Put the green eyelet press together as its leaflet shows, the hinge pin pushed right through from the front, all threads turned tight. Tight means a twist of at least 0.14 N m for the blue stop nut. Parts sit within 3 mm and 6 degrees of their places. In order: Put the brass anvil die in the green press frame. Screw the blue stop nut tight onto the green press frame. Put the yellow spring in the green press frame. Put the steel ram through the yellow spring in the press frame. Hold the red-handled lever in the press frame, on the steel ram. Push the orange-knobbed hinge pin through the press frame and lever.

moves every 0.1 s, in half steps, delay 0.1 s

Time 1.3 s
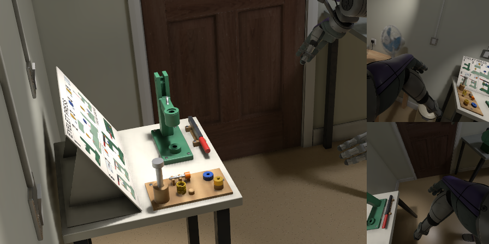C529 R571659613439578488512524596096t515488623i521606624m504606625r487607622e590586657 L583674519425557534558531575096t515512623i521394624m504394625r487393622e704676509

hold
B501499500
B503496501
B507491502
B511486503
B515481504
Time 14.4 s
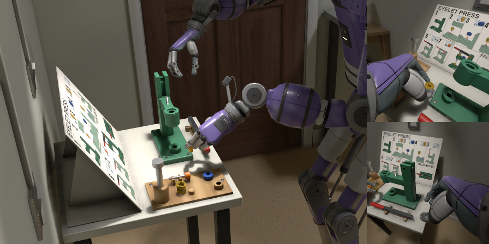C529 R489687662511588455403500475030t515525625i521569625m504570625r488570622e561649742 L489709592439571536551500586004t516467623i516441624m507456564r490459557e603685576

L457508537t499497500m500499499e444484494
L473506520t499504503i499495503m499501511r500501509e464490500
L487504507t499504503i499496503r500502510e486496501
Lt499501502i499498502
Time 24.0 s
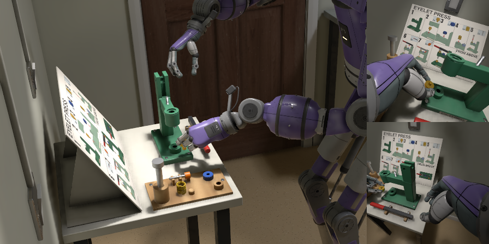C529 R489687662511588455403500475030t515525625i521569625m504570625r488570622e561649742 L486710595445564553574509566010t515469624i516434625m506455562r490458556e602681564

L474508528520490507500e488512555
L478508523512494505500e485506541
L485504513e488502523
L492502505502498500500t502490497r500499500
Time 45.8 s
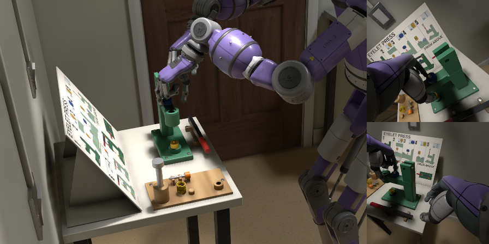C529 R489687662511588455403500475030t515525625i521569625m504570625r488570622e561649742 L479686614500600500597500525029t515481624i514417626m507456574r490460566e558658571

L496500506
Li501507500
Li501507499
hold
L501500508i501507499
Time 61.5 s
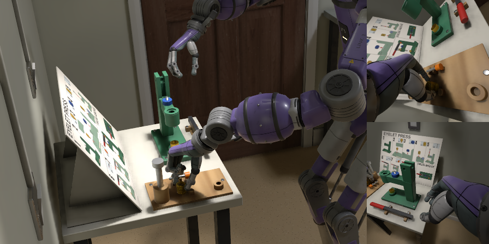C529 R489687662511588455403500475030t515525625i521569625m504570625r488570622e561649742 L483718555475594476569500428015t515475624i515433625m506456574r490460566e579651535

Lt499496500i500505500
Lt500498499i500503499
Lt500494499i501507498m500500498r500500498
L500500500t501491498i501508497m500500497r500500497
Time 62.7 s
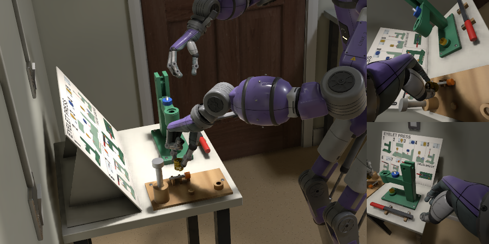C529 R489687662511588455403500475030t515525625i521569625m504570625r488570622e561649742 L482703565472592472570500428011t515472624i515437626m506456568r490460559e579648533

L495424576491500509500m500500497r500499498
L495428576491500507500e465490520
L495432580491500509500
L495446578491500509500m500499498r500499499
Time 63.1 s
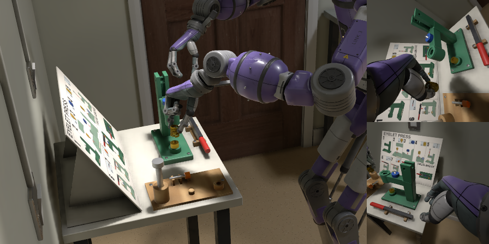C529 R489687662511588455403500475030t515525625i521569625m504570625r488570622e561649742 L480686582466588466570499428011t515472624i515437626m506456565r490458557e573647537

L495466576491500509500
L495484574491500509500
L498500560491502507500
L499508544
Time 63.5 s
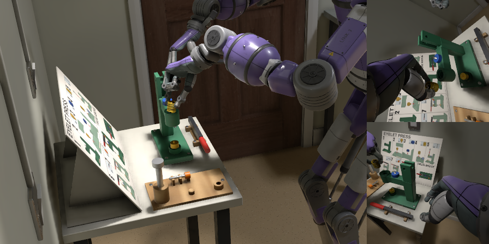C529 R489687662511588455403500475030t515525625i521569625m504570625r488570622e561649742 L479678598460583461570500428011t515472624i515437626m506455563r490457556e565648545

L498510526498500502500
L499508514
L500506504
hold
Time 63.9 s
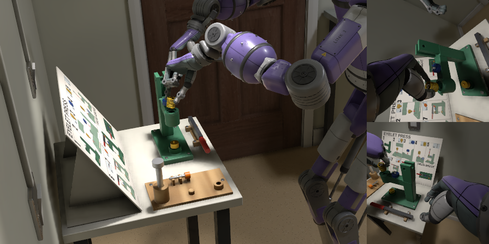C529 R489687662511588455403500475030t515525625i521569625m504570625r488570622e561649742 L479680604458581459570499428011t515472624i515437626m506455563r490457556e562650550

hold
L500506500502502502500
L502512502
L502512502502500502500
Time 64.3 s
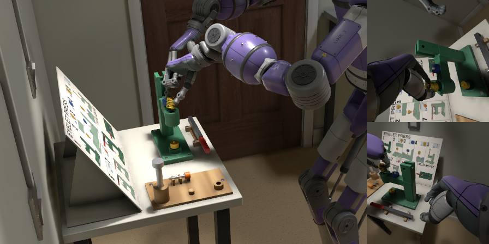C529 R489687662511588455403500475030t515525625i521569625m504570625r488570622e561649742 L479680605457581459569500428011t515472624i515437626m506455563r490457556e563650550

L502508502
L502504502502500500500
L502502502502500496500
L500500500509500491500
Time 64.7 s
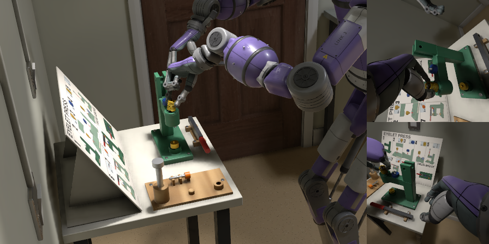C529 R489687662511588455403500475030t515525625i521569625m504570625r488570622e561649742 L479682605457581460569501428011t515472624i515437626m506455563r490457556e564652550

L496500496515500485500
L492500493517500481500
L493502491519500481500
L492502493517500483500
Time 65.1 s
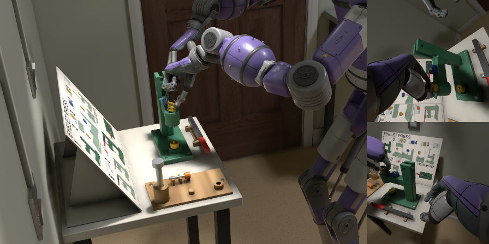C529 R489687662511588455403500475030t515525625i521569625m504570625r488570622e561649742 L479683605465588468569501428011t515472624i515437626m506455563r490457556e563650549

L494502494513500487500t503491498r500499500
L496502498507500490500
L498502498502500496500
hold
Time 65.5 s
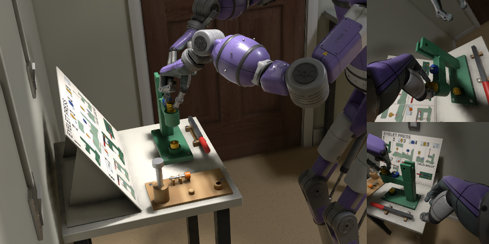C529 R489687662511588455403500475030t515525625i521569625m504570625r488570622e561649742 L478683604474594477569501428011t515472624i515437626m506455563r490457556e562648549

hold
L500500500t501496499i501504499
L500498500t500501500i500501500
Li500499500
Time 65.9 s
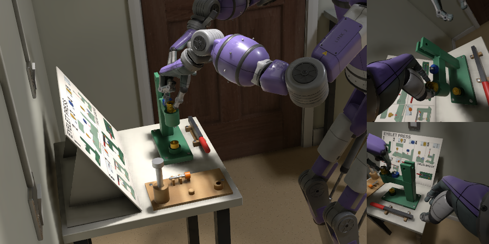C529 R489687662511588455403500475030t515525625i521569625m504570625r488570622e561649742 L478683604474594477569501428011t515472624i515437626m506455563r490456556e562648549

Lt500501500i500498500
Lt500502500i500498500
L500498500t500503500i500497500
L500494498t500508500i500491500m500501504r500502504
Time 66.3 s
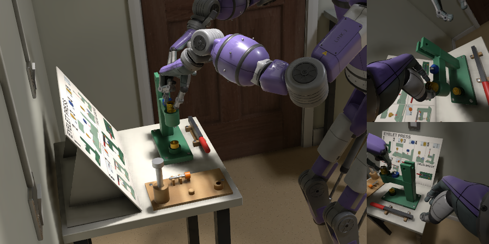C529 R489687662511588455403500475030t515525625i521569625m504570625r488570622e561649742 L478683604474594477569501428015t515474625i515434626m506455563r490456556e562648549

L500486494t500510500i500488500r500503506
L501470482t500507500m500500506r500503507e499478482
L500454466m500500506r500501505
L498438448m500500506r500500504
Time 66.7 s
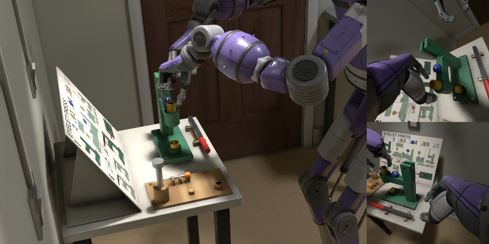C529 R489687662511588454403500475030t515525625i521569625m504570625r488570622e561649742 L478678601474594477569501428029t515483625i515423626m506456568r490460562e562646547

L495430433m500501505
L491424425r500500502
L489428427500500498500
L489436425
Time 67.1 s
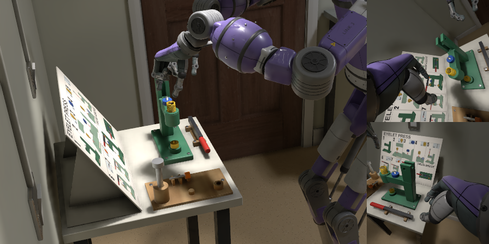C529 R489687662511588455403500475030t515525625i521569625m504570625r488570622e561649742 L477663587474594477569501428030t515484625i515422626m506457574r490460566e563638540

L489456427
L489490423
L487524425
L487554423
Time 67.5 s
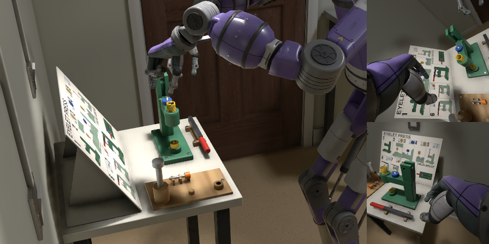C529 R489687662511588454403500475030t515525625i521569625m504570625r488570622e561649742 L475656573475594477569501428030t515484625i515422626m506457574r490460566e565632535

L487568425
L491576429
L490574435498500500500
L491570451
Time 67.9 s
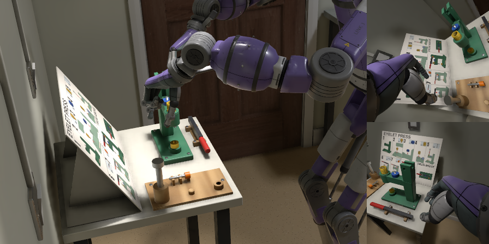C529 R489687662511588455403500475030t515525625i521569625m504570625r488570622e561649742 L472671556475594477569501428030t515484625i515422626m506457574r490460566e570636533

L490568469
L491564483
L495554492
L496542496
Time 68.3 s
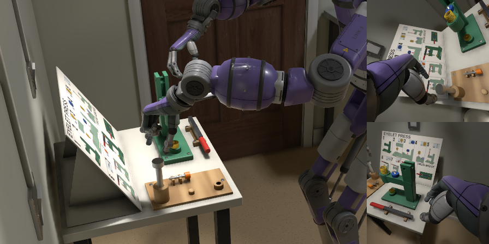C529 R489687662511588455403500475030t515525625i521569625m504570625r488570622e561649742 L470685549475594476569500428030t515484625i515422626m506457574r490460566e570641535

L498526498
L498510500
hold
L500502500
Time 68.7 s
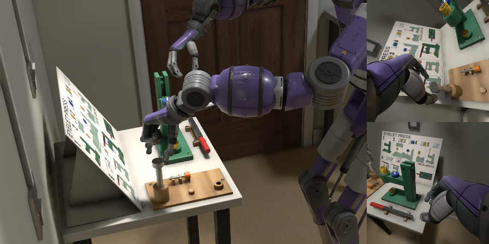C529 R489687662511588455403500475030t515525625i521569625m504570625r488570622e561649742 L470690549475594476569500428030t515484625i515422626m506457574r490460566e570643536

hold
Lt500497500i500504500
L500504500t500495500i500506500
L500512500t500495500i500507500
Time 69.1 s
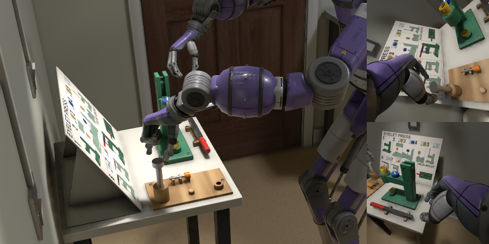C529 R489687662511588455403500475030t515525625i521569625m504570625r488570622e561649742 L470690549475594476569500428028t515483625i515424626m506457574r490460566e570643537

L500520500500498500500t500495500i500507500
L500524498t500495500i500507500
L500520498i500507500
L500512500t500495500i500508500
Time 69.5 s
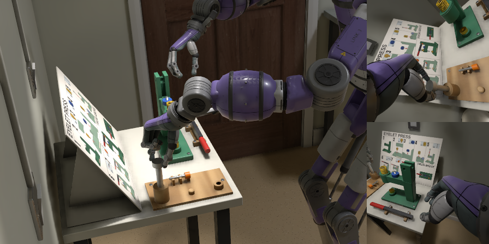C529 R489687662511588455403500475030t515525625i521569625m504570625r488570622e561649742 L470695548475594476570500429017t515477625i515432626m506457574r490460566e570645537

Lt500499499i500503499
Lt500493498i501508497r500500499
L500502500t501486496i502514495m500500497r500500497
Lt502481495i503518494
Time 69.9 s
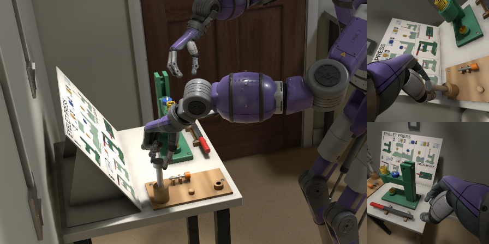C529 R489687662511588455403500475030t515525625i521569625m504570625r488570622e561649742 L470696549475594476570500429015t515476624i515436625m507457574r490460565e570645538

Lm500500497r500500497
Lt501482496m500500497r500500497
L500492500m500500497e498490494
L500480500m500500497r500500497
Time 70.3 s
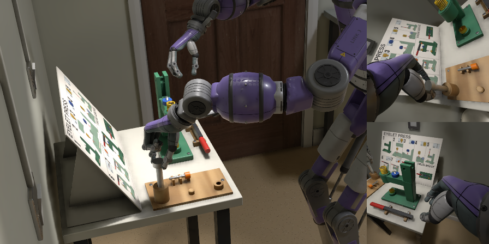C529 R489687662511588455403500475030t515525625i521569625m504570625r488570622e561649742 L470696549475594476570500429014t515475624i516436625m507456570r490460561e570645538

L500458500
L500438502m500500497r500499497
L501424512
L504424528
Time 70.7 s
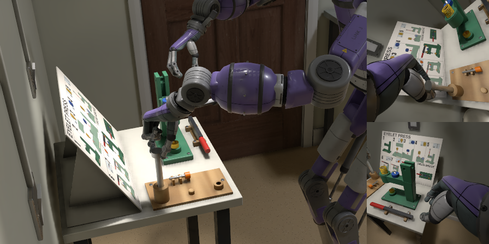C529 R489687662511588455403500475030t515525625i521569625m504570625r488570622e561649742 L470686549475594476570500429014t515475624i516436625m507456566r490459558e570642535

L508426553m500499497r500499498
L511430571
L512432583
L514432589
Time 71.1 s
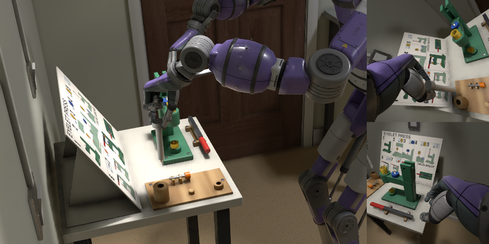C529 R489687662512588455403500475030t515525625i521569625m504570625r488570622e561649742 L472671561475594476570500429014t515475624i516436625m507455563r490458556e569637534

L514434591
L512434589
L512438589e464474524
L514444589
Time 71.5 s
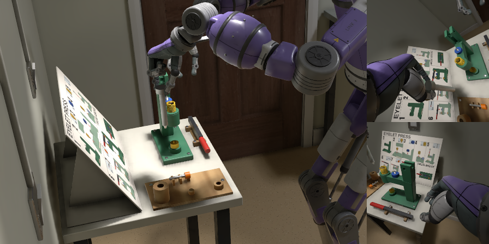C529 R489687662512588455403500475030t515525625i521569625m504570625r488570622e561649742 L474657580475594476570500429014t515475624i516436625m507455563r490458556e563634537

L514458587
L512476581
L510494565
L507506547
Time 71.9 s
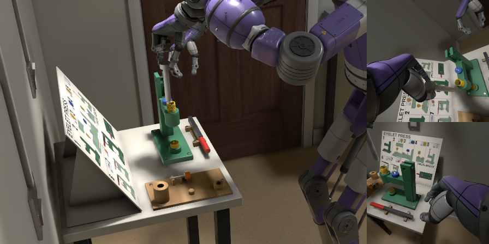C529 R489687662511588455403500475030t515525625i521569625m504570625r488570622e561649742 L477649598475594476570500428014t515475624i516436625m507455563r490458556e556630544

L504510526
L503508514
hold
hold
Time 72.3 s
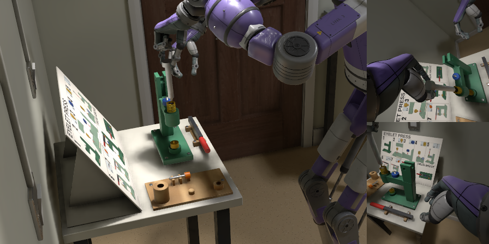C529 R489687662511588455403500475030t515525625i521569625m504570625r488570622e561649742 L478651603475594476570500429014t515475624i516436625m507455563r490458556e554631547

hold
L500502500
L500506502
L500516502498500498500
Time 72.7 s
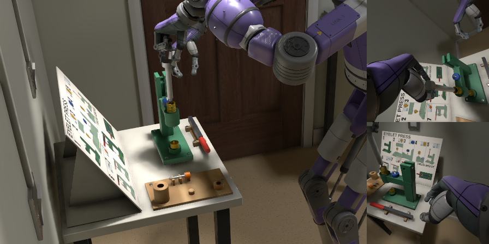C529 R489687662511588455403500475030t515525625i521569625m504570625r488570622e561649742 L478652603475594476570500429014t515475624i516436625m507455563r490458556e554632548

L500522502
L500528502
L500532500t502482495i502517495r500499500
L500540500
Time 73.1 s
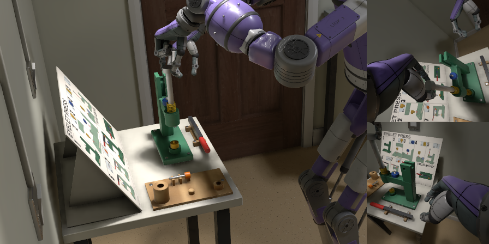C529 R489687662511588455403500475030t515525625i521569625m504570625r488570622e561649742 L478656604476594475570499428014t515475624i516436625m507455563r490458556e554634548

L500544500
L500552500
L500556500
L500556500
